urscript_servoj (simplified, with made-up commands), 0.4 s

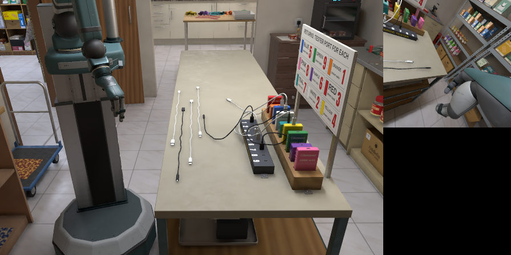R joints -18 26 142 -25 0, 444 139 185, 0 0 -100, 95 31 0, 18, tips 15 24 124, 15 70 125, 6 43 75. Torso joints 800. Base. Camera 1467 116 639, -86 24 -45, 27 96 -1
servoj([-0.3117, 0.4561, 2.4736, -0.4354, 0.0000])
rq_move(208)
set_thumb([0.015, 0.024, 0.124])
set_index([0.015, 0.070, 0.125])
set_middle([0.006, 0.043, 0.075])
set_torso([0.800])
set_base([0.000, 0.000, 0.0000])

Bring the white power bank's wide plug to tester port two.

set_index([0.015, 0.069, 0.125])
set_middle([0.006, 0.044, 0.075])
set_base([0.025, 0.003, 0.2283])
